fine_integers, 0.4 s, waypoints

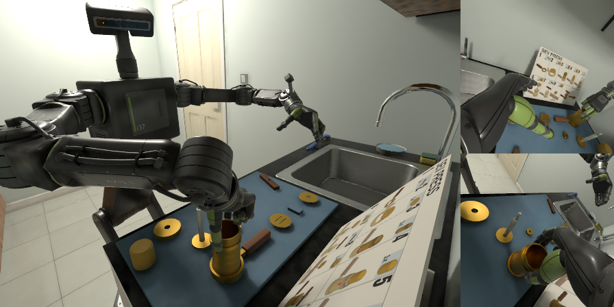R 551 -207 111, 0 0 -100, -24 97 0, 61, tips 15 8 124, 24 84 125, 6 84 125, -10 40 66, -22 39 60. L 583 169 235, -7 -90 -43, -100 7 0, 96, tips 15 12 123, 21 -106 124, 4 -106 125, -13 -107 122, -28 -104 102. Base. Camera 743 -488 420, -49 79 -37, 85 52 -3
55052,-20683,11108,-3721,31187,-20,6120,1525,774,12441,2365,8394,12549,594,8392,12522,-983,4020,6597,-2152,3889,5963,58267,16917,23462,14583,-15747,9275,9600,1505,1200,12308,2110,-10567,12423,397,-10620,12530,-1254,-10691,12154,-2814,-10438,10221,0,0,0

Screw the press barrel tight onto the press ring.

55017,-20690,11112,-3716,31199,-16,3976,1721,4000,11941,2272,7040,12457,540,7099,12218,-983,4020,6297,-2052,3889,5663,58265,16910,23465,14576,-15734,9277,9600,1500,1194,12310,2112,-10562,12425,396,-10616,12531,-1257,-10692,12153,-2817,-10435,10223,7,-11,-2
